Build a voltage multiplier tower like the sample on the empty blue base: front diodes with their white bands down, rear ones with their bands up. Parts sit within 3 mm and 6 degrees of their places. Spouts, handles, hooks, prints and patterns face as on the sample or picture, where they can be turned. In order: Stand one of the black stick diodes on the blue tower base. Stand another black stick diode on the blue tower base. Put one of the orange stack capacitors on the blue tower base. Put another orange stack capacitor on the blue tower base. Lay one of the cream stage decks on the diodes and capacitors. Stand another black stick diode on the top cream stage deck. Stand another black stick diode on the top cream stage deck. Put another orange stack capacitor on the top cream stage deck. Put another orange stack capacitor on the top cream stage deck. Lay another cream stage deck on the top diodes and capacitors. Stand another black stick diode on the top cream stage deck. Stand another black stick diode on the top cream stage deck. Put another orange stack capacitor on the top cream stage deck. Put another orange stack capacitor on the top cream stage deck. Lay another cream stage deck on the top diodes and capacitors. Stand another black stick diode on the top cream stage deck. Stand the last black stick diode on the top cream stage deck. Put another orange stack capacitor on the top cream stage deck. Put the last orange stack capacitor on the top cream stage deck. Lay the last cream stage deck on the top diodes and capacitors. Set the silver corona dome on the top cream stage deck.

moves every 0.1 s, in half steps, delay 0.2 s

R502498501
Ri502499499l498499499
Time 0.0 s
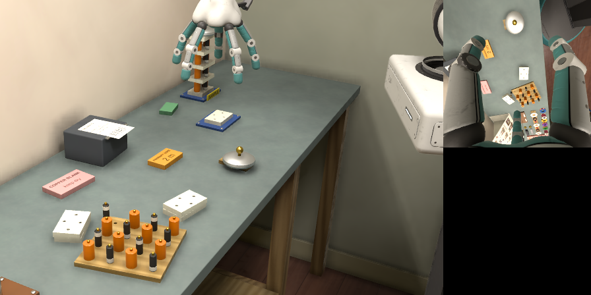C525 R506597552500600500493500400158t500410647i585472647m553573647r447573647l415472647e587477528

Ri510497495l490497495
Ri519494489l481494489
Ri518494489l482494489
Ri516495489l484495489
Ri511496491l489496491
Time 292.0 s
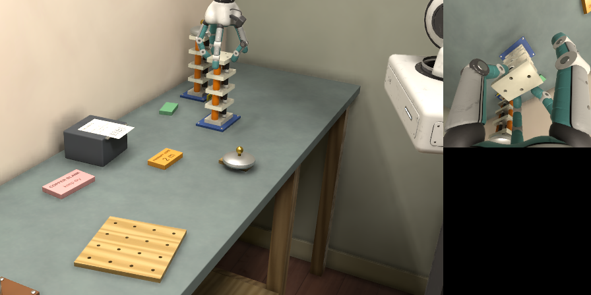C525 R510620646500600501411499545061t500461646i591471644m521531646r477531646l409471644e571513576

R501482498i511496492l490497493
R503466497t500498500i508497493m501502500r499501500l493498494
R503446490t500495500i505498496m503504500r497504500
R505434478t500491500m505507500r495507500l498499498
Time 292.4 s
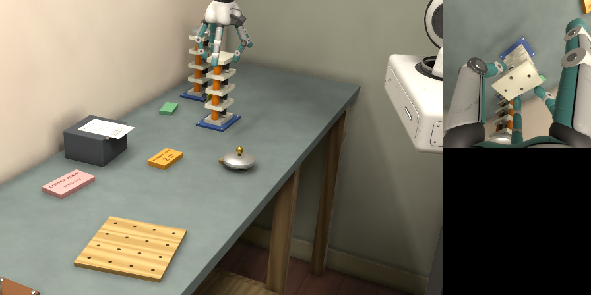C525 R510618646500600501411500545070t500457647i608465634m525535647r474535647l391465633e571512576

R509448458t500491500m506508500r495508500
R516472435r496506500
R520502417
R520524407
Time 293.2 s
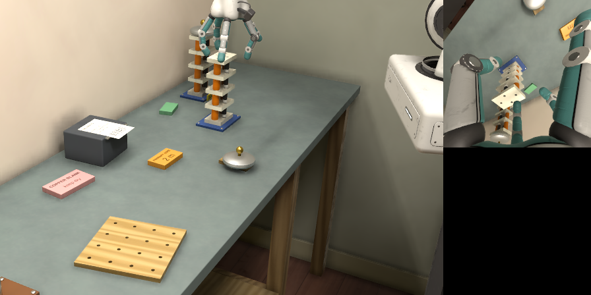C525 R515612623500600501411499545093t500446647i613463629m532544647r468544647l387463629e576495562

R519550412
R521552413
R518556416
R518558419497500500500
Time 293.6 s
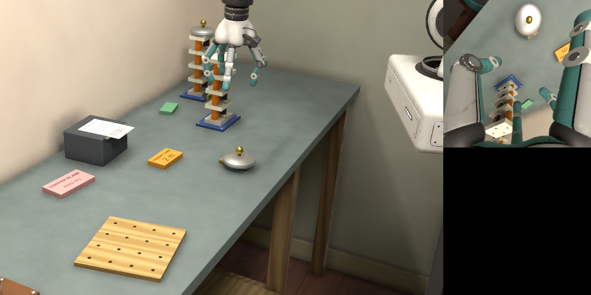C525 R518623604500600501411500545093t500445647i613463629m532544647r468544647l387463629e576491555

R519564422
R516568428
R514572443
R511568459
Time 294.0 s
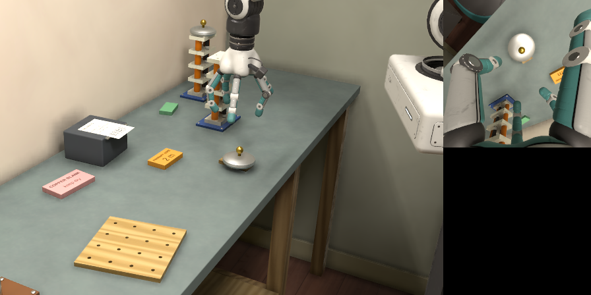C525 R522636586500600500411500545093t500445647i613463629m532544647r468544647l387463629e572492552

R506554477
R502536491
R503516500
hold
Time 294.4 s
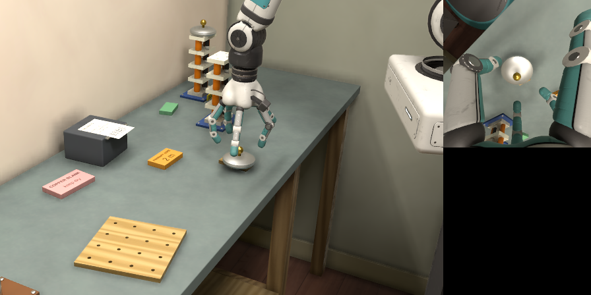C525 R524651576500600500411500545093t500445647i613463629m532544647r468544647l387463629e565498552

R503498500
hold
hold
hold
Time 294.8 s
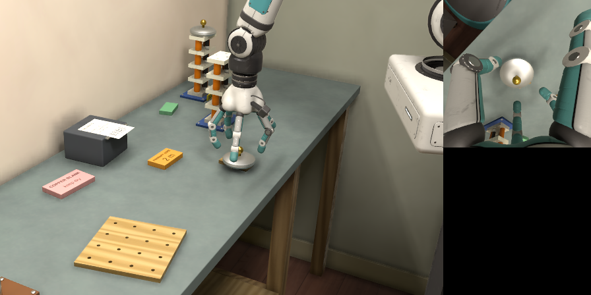C525 R524653576500600500411500545093t500445647i613463629m532544647r468544647l387463629e563500553

R502500501
hold
hold
R502498501
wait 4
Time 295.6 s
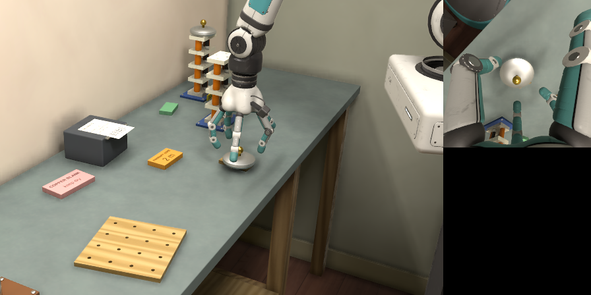C525 R524653576500600500411500545093t500445647i613463629m532544647r468544647l387463629e563500553

hold
R503510500
R503522500
R503534500
R503538500
R503532500
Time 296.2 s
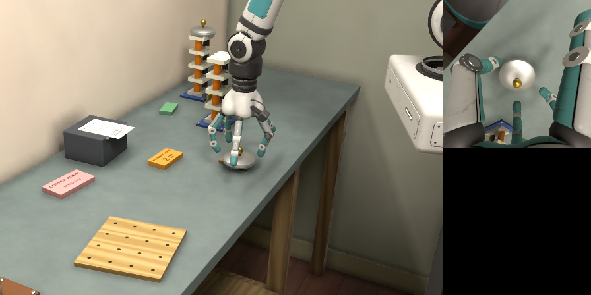C525 R524657577500600500411500545093t500445647i613463629m532544647r468544647l387463629e562502554

R501522498
R500510500
hold
hold
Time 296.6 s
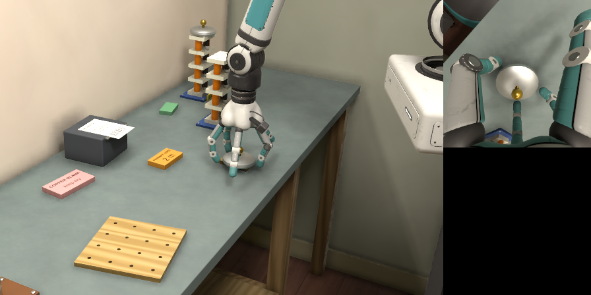C525 R524663576500600500411500545093t500445647i613463629m532544647r468544647l388463629e559507556

R503498500t500502500m499499500r501499500
Rt500505500m497496500r503496500
Rt500509500m495493500r505493500
Rt500510500m494491500r506491500
Rt500504499m498497499r502497499
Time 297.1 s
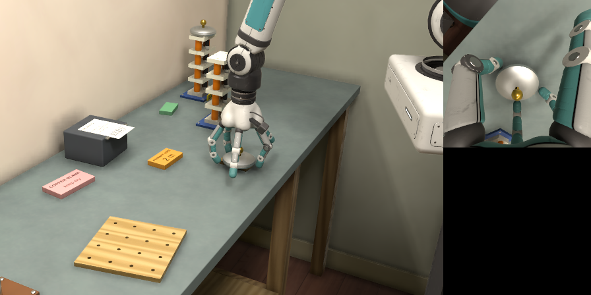C525 R524663577500600500411500545087t500449647i613463629m530542647r470542647l387463629e558507556

Rt500513496i497501503m493490497r507490497l504501503
Rt500524491i494502505m487482493r513483493l506502505
Rt500530488i494502505m483477491r516478491l506502505
R501496498i494502505l506502505
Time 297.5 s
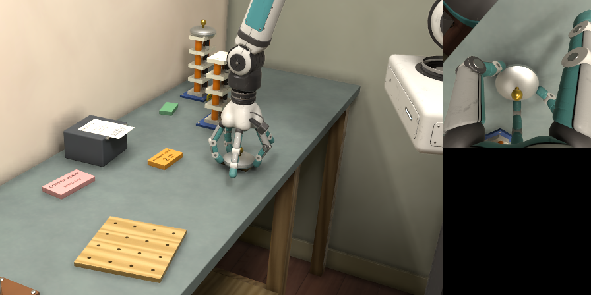C525 R524664577500600500411500545076t500455646i611464631m527537646r473537646l390464631e558507556

R501482498t500529488i494502505r517478491l506502505
R500464503502498501500t500529489i494502505l506502504
R500440513t500528489i494502504l506502504
R497420526500496500500r516479492l506502504
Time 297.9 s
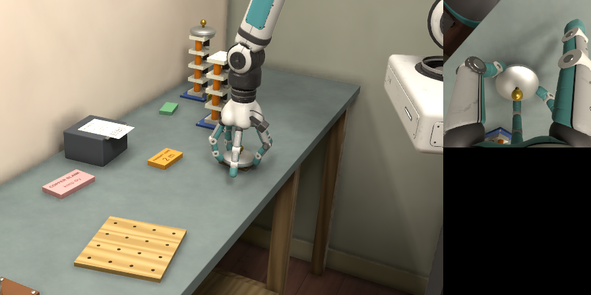C525 R524661576500600500411500545074t500456645i604466637m527537646r473537646l397466637e559506556

R494412545498494499500i497501502l507502504
R490416559500494500500i495501503l507502504
R488420571500494500500t500527490l507502504
R487424575500494500500
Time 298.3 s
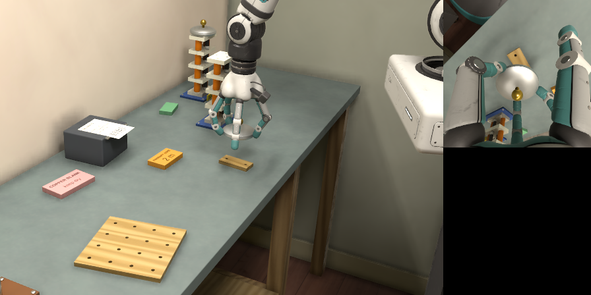C525 R523645584500600500409500542074t500456646i599468641m527537646r473537646l405469642e567497554

R484428578500494500500
R486432579500494500500
R486434582500494500500
R486434582500494500500i499501500m483479491l501501500
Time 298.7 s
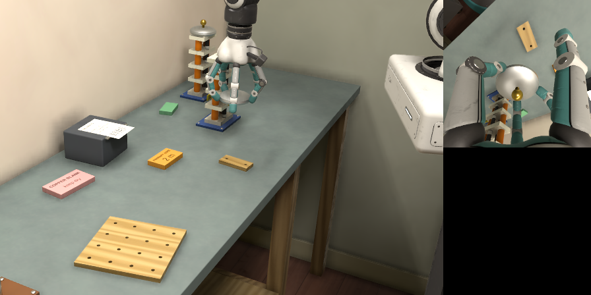C525 R519629600500600500407500537074t500456646i594469643m527537646r473537646l410470645e574493556

R486434582501494498500
R486434582503494500500i498501501r516480492
R485438584502494501500i497501501
R483442585500494500500
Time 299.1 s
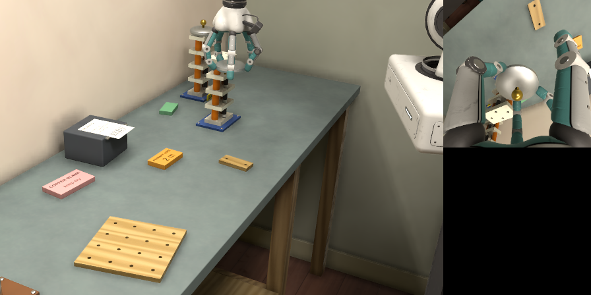C525 R516615619500600500406500533074t500456646i593470643m527537646r473537646l411471645e576494560

R483454585500494500500i497501501
R484472581
R490504565502496501500
R492532543502496501500
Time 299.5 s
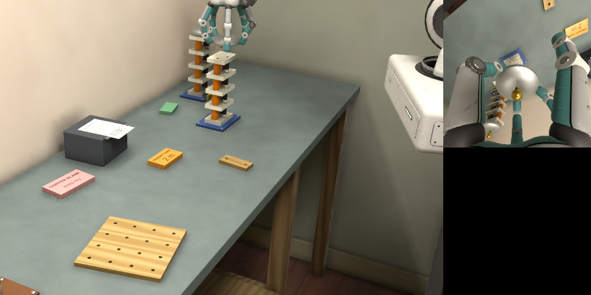C525 R512604637500600499404500529074t500456646i590471645m527537646r473537646l411471645e576499567

R496540520
R500530506502498501500
R503514497
R503502497
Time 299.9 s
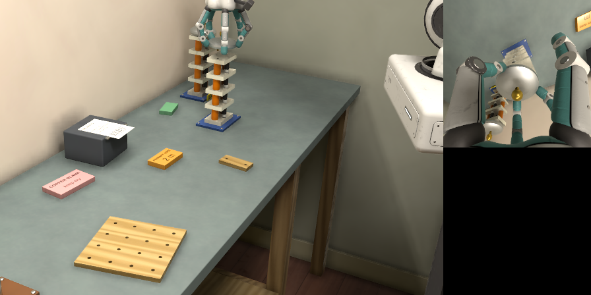C525 R511611646500600499404500527074t500456646i589471645m527537646r473537646l411471645e573509574

hold
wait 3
R501496496
R502496494
Rr517480492
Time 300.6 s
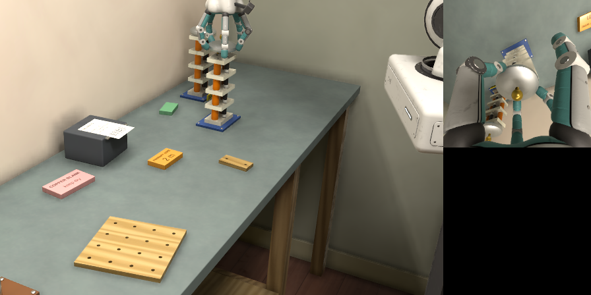C525 R511612646500600500403500526074t500456646i589471645m527537646r473537646l411471645e572509575

hold
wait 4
R501502498
R503506500
R504510498500500497500
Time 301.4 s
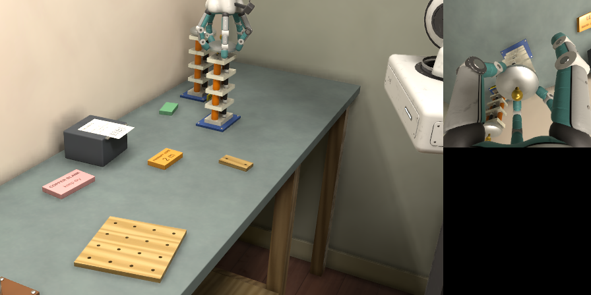C525 R511612646500600500403500526074t500456646i589471645m527537646r473537646l411471645e572509574

R503508497
R501508496500500500500
R501506498
R503504500
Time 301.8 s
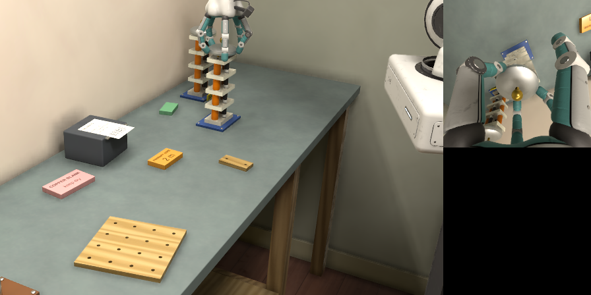C525 R511614646501600500404501526074t500456646i589471645m527537646r473537646l411471645e572511575

R503504500
R504506498
R503506497
R503508497
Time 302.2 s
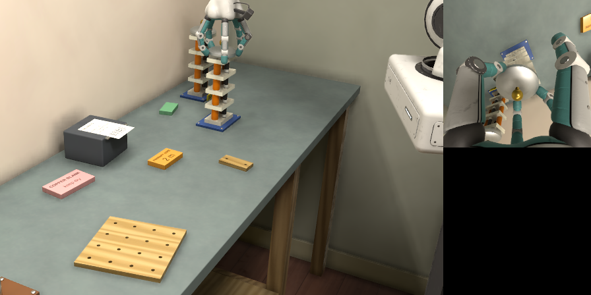C525 R511616646501600500403501526074t500456646i589471645m527537646r473537646l411471645e571511576

R503510497t500526491m482480492r518480492
hold
hold
R503502497
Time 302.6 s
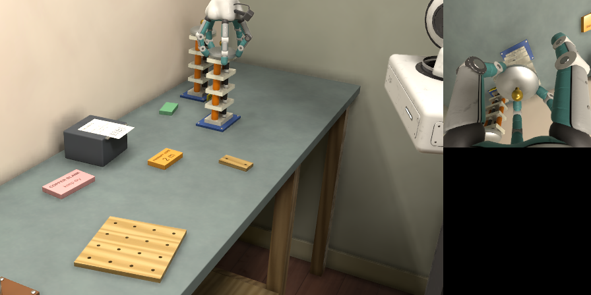C525 R511616646500600500404500526074t500456646i589471645m527537646r473537646l411471645e571511576

R501498498t500520493m486484494r514485494
R501498498t500507499m495494499r505495499
Rt500499500m501500500r500501500
R504498498
Rm500501500r500501500
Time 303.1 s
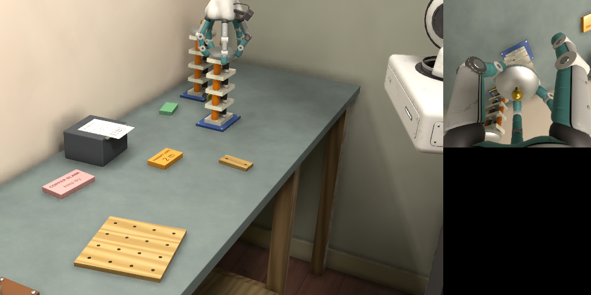C525 R511616646500600500404500526075t500456646i589471645m527537646r473538646l411471645e571511576

Rt500500499
Rt500497500m501502500r498502500
Rt500492500i508497496m503505500r495505500l492497496
Rt500492501i513496493m504507500r495506500l487496492
Ri513496492m503504500r497504500l487496492
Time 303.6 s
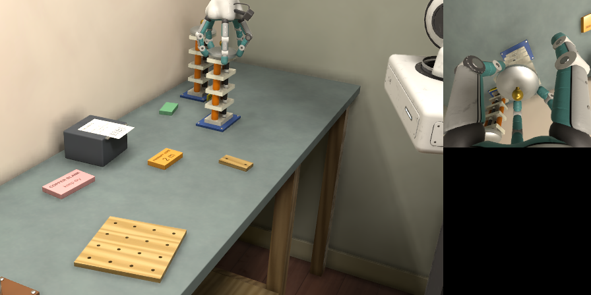C525 R511616646500600500403500526080t500453646i589471645m529539647r472540646l411471645e571511576

Ri513496491r499501500l488496492
Ri511496491l491497494
R500494497i509497493l493497494
R501482498l494498495
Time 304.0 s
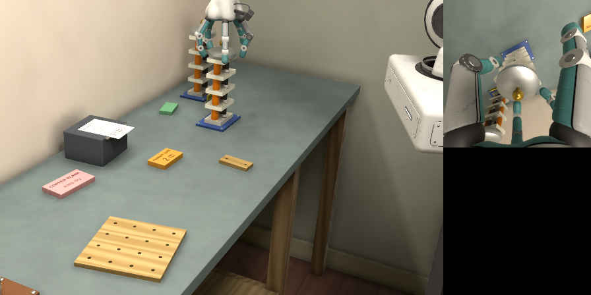C525 R511616646501600500404501526093t500446646i604466637m532545647r468544646l397467637e571511576

R503466497
R504450495l497499497
R509442489
R526446472
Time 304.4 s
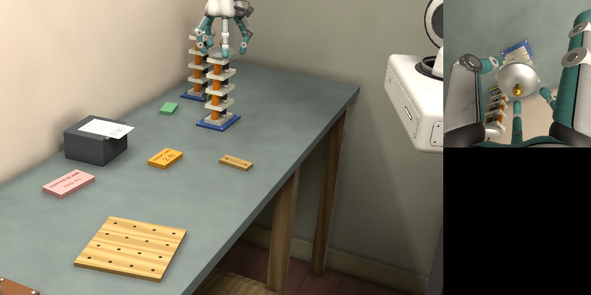C525 R511613646501600500403501526093t500446647i613463629m533545647r468544646l389464630e572510575

R547454453
R563464438
R570474429
R569480430500500500500
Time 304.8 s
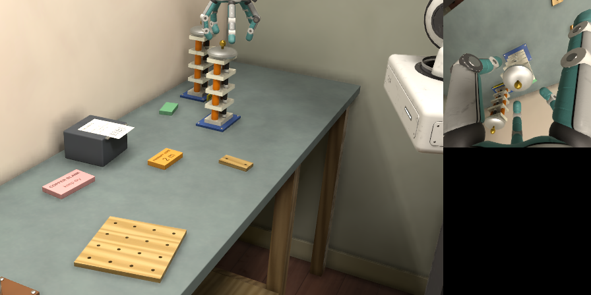C525 R516602640500600500403500526093t500446647i613463629m533545647r468544646l388463629e577500569

R561482439
R546488455
R530492470
R514496486
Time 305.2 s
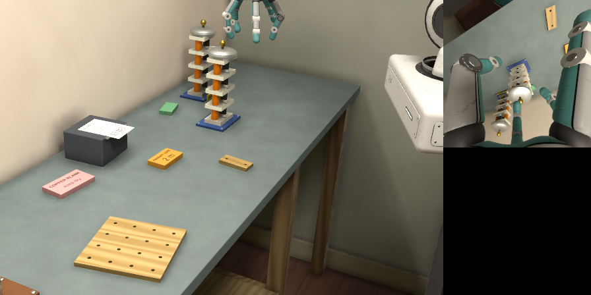C525 R530598626500600501403500526093t500446647i613463629m533545647r468544646l388463629e588486558

hold
hold
hold
hold
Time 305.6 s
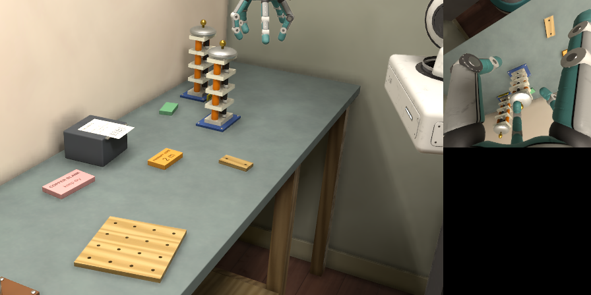C525 R534597622500600500403500526093t500446647i613463629m533545647r468544646l388463629e590483554

hold
R502498501
hold
hold
hold
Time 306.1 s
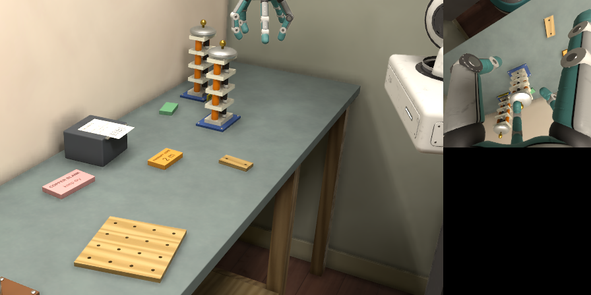C525 R534597622500600500403500526093t500446647i613463629m533545647r468544646l388463629e590483555

hold
hold
hold
hold
